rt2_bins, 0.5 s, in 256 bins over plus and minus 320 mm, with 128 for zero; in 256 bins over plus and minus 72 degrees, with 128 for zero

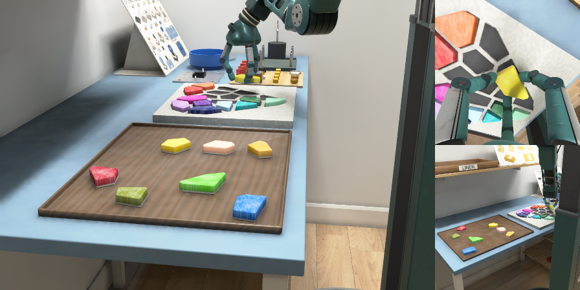R 315 -400 69, 0 0 -100, -99 13 0, 46, tips 0 -30 153, 28 16 152, -27 16 152. Base. Camera 262 1184 395, 8 -94 -32, -100 -8 0

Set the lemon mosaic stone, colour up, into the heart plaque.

0 128 129 119 128 128 129 201 128 128 128 128 128 128 128 128 128 128 128 128
